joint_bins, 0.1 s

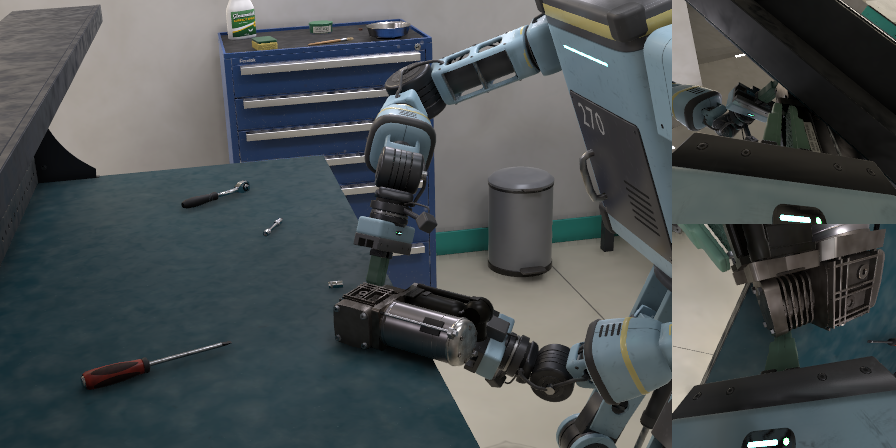R joints 85 32 -93 106 -129 60 -54, 473 -54 37, 30 29 -91, 62 66 42, 0. L joints 5 0 -32 78 4 46 1, 382 -1 5, 84 -40 38, 49 85 -20, 9. Torso joints 467. Base. Camera 712 1391 697, -12 -93 -34, -99 14 -5

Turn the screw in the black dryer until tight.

128 128 128 128 128 128 128 0 133 133 119 127 142 130 160 43 128 128 128 128
